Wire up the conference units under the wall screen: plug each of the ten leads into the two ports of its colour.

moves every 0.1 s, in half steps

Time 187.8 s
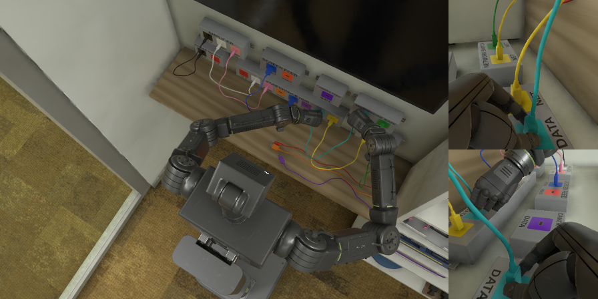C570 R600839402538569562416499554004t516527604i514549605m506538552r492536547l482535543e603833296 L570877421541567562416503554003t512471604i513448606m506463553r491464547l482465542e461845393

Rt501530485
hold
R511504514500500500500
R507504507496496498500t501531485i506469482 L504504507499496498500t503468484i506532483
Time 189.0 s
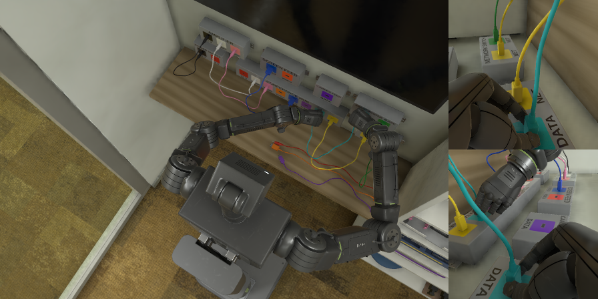C570 R601839402536570561413503549004t516527604i514550606m506538552r492536547l482535543e604832298 L570877422540566563414504550003t513471604i514448606m506463553r491464547l482465542e462847392

L510506524
Lt504468483i506532482
hold
hold
R511506514 L508506516
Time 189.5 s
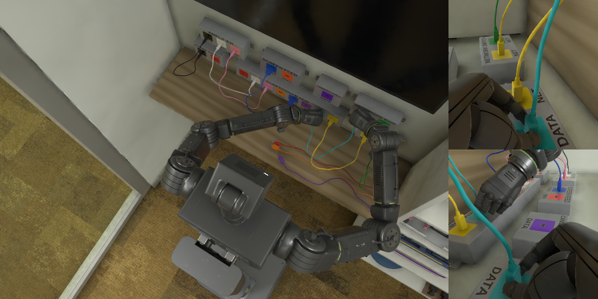C570 R601839402536570561413502549004t517527604i514550606m506538552r492536547l482535543e604832299 L570877422540566563414504551003t514471604i514448606m506463553r491464547l482465542e462846392

R508504509 L505506511
R504502502 L502504503
R500502496500500500500t500524490i504475488 L500502496t502475489i504525488
R499500494t500509497i501491497 L499500494500498500500t501491497i501509497
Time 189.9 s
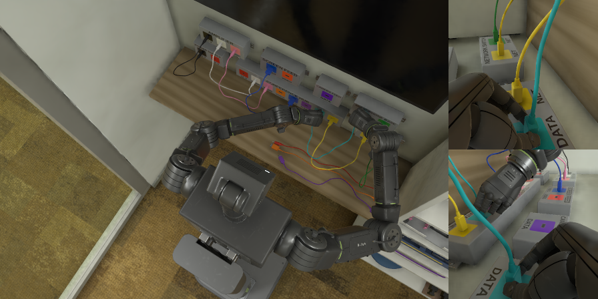C570 R601839402536570561413502549004t516527604i514550606m506538552r492536547l482535543e604832297 L570877422540566563414504550003t513471604i513449606m506463553r491464547l482465542e461847391

R499500494500498500500t501500500i500501500 Lt501500500i500499500
Rt501499500 L500500496t501501500i500499500
R497498495t501498500i500501500 Lt501501500i500498500
R495492492503504498500t501498500i500501500 L496496493t501501500i500498500
